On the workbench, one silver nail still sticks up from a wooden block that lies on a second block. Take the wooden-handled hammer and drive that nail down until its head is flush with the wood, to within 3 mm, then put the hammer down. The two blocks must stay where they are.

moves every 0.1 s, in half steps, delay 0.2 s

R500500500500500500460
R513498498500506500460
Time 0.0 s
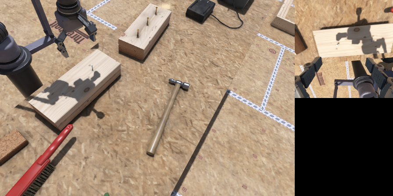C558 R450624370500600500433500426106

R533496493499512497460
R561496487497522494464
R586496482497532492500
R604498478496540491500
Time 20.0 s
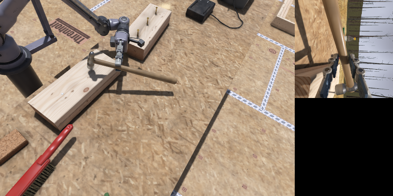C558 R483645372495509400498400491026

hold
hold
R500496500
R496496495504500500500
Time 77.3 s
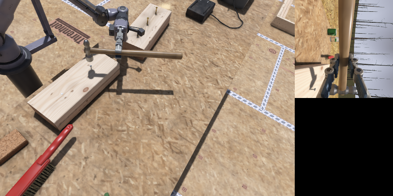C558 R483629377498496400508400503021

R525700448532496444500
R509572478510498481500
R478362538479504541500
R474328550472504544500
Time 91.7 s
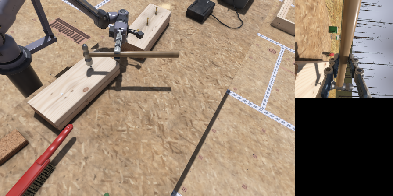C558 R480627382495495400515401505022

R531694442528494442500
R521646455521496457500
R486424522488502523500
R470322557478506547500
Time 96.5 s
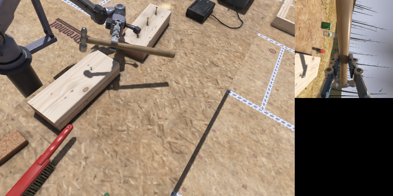C558 R478625383496489401520403510021

R545662453532494456500
R487452511490502515500
R451330551468506544500
R459366539474506532500
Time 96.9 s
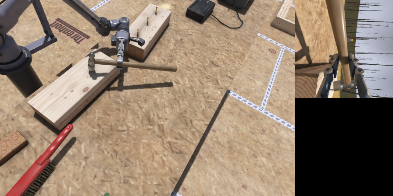C558 R483640379497498400508400502023

R501502498502500496500
R547660454533494454500
R548674451534494452500
R493474505494502508500
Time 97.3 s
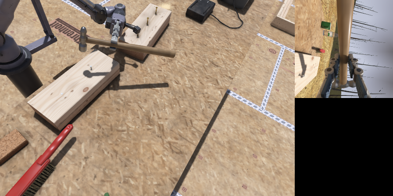C558 R480632381496494400513401505021

R450332548468506544500
R457356543472506535500
R494484503496502503500
R542646459530494459500
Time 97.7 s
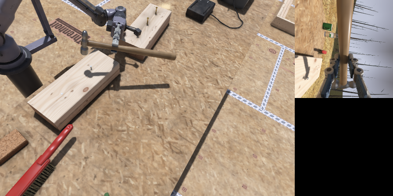C558 R478625383496488401521403511021

R552684448538492450500
R498498499498500499500
R451336546469508542500
R453348546472506537500
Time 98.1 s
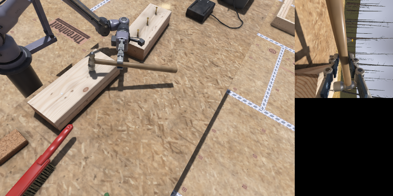C558 R485648376498504400502400496025

R491468509495502506500
R537628463526496464500
R553690446540492446500
R505518494503500495500
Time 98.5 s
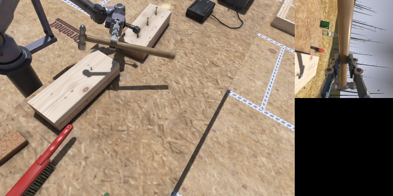C558 R482637379497498400509400502021

R453342546471506543500
R452338549470506541500
R484450514491502513500
R533614468524496467500
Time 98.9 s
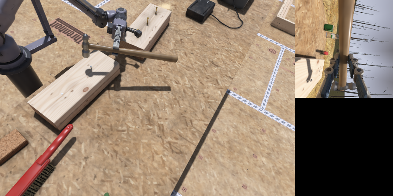C558 R478625382496489401521403510021

R558704440542492441500
R530570468519496472500
R490404511495500509500
R482384522491500513500
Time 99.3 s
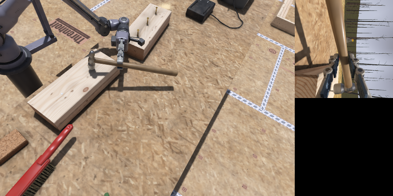C558 R486647375499506400498400494026

R490446511
hold
R500496500
R500498500497500501500
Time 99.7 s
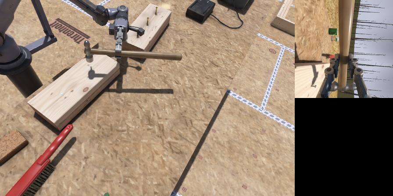C558 R483633378498502400504400498021

R500498500
R491474504490502515500
R476434512475506534500
R488500501489504517500
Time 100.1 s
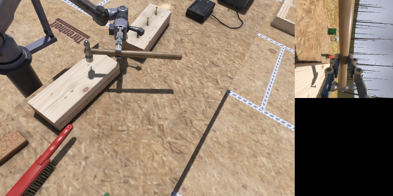C558 R483631378498499400507400501021

R529658470528496465500
R535658468531496458500
R489450508490504515500
R458324537467508546500
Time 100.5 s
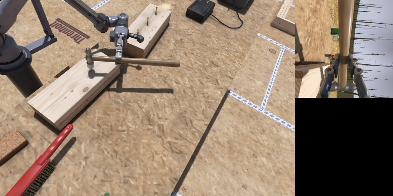C558 R485646375498504400500400496024

R466364530475506534500
R500504500501500498500
R539668469534492452500
R541678465536494449500
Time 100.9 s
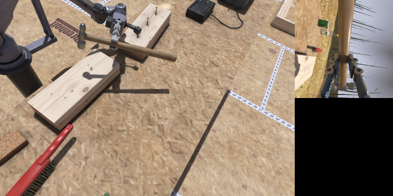C558 R479624379495489401522403510021

R494476503495502506500
R456326536467506546500
R464350533472506537500
R498486504497502501500
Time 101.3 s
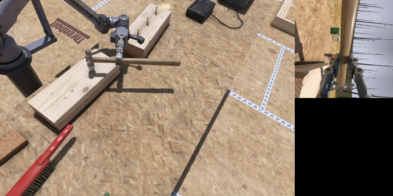C558 R482635377497496400512401504023

R535650473529494457500
R542688463539492448500
R498494499499500502500
R457332534468508544500
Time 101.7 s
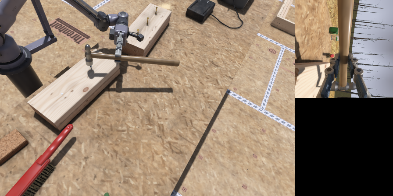C558 R484644376498503400502400497022

R462344534471506539500
R494466508494502508500
R531634476527496462500
R545700462539492444500
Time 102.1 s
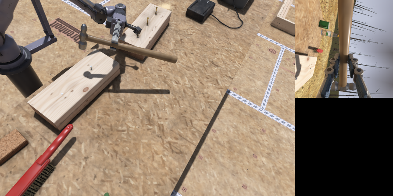C558 R480626380496490401520402509021

R505518496503500495500
R461336531470508545500
R462336534470506541500
R487450511492502511500
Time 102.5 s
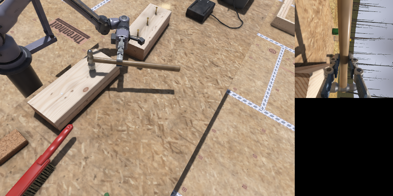C558 R481632378496494400515401506022

R526616480522496466500
R547706462541492443500
R510548489508498489500
R464348531471506543500
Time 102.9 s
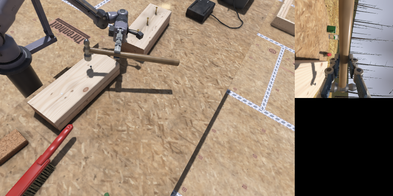C558 R484642377497501400503400499021

R458328537468506544500
R484432514488504519500
R524602481519496472500
R548714460543492439500
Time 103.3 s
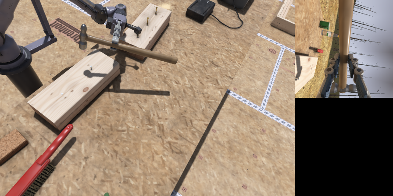C558 R479624380496489401522403510022

R514566487514498482500
R465356527473506542500
R458324537467506546500
hold
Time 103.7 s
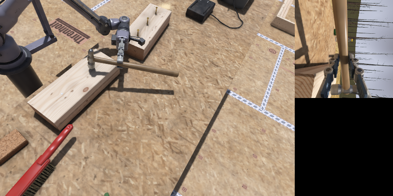C558 R482634378497496400512401504023

R520586483517496477500
R549716458543492439500
R532616474529494459500
R496424507497500505500
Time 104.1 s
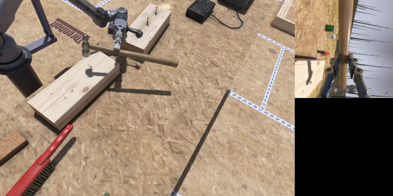C558 R485646376498505400500400495024

R484374518486500518500
R491436509
hold
hold
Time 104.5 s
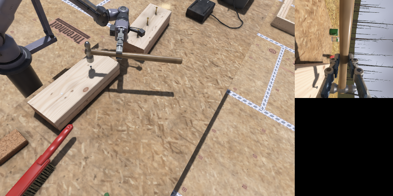C558 R484633377499503400504400497022

R493496492506500501500
R484496483515500501500
R475502471524502501500
R470510462530504502500
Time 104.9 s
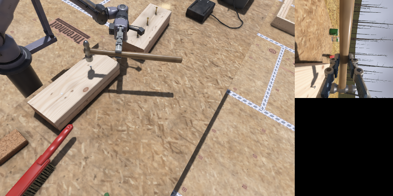C558 R483632376499506400504400494022

R466518457538506502500
R467524456540508501500
R470528457540510501500
R474530459538512500500
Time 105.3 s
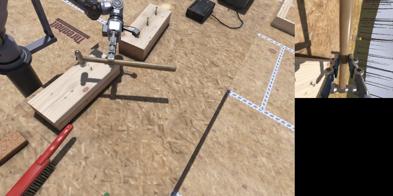C558 R476636368496531405502405469022

R476530460539514498500
R479526462539514498500
R482520466539514495500
R486512470539514495500
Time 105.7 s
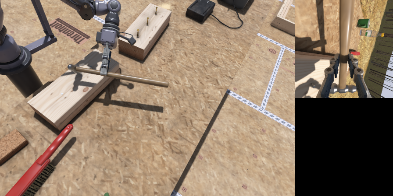C558 R470643358487561422495421439022

R490508472539514495500
R491506475537514494500
R491508477536512492500
R492510480537512490500
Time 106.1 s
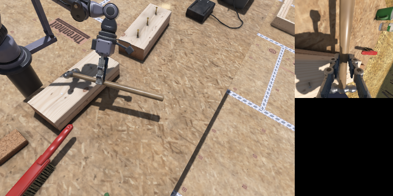C558 R468646352484582445483443420022

R495510484537512490500
R495512484540512489500
R494516486538512488500
R496516486537510486500
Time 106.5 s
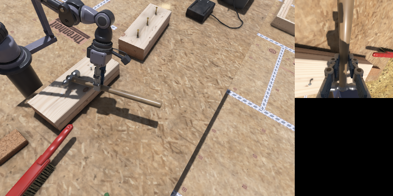C558 R466649348488595473471470409022

R497518489534508486500
R496518491532506487500
R497512494523504490500
R499506497515502492500
